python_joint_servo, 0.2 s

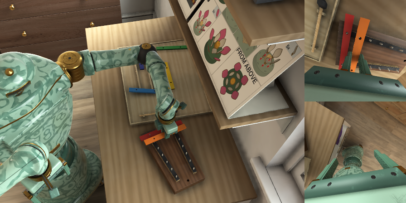R joints 134 38 -87 112 -103 125 -146, 417 -141 290, 0 0 -100, 0 -100 0, 110. L joints 98 58 -83 100 125 -114 142, 526 323 88, 0 0 -100, 89 -46 0, 21. Torso joints 219. Base. Camera 867 -207 1206, -35 46 -82, 79 61 0
right.servo_j([2.343, 0.657, -1.521, 1.948, -1.796, 2.183, -2.555])
right.gripper.move(0.110)
left.servo_j([1.713, 1.019, -1.440, 1.754, 2.188, -1.997, 2.480])
left.gripper.move(0.021)
torso.move(0.219)
base.move(0.000, 0.000, 0.000)

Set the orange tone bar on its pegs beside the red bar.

left.servo_j([1.693, 1.022, -1.439, 1.757, 2.165, -1.978, 2.471])
left.gripper.move(0.000)
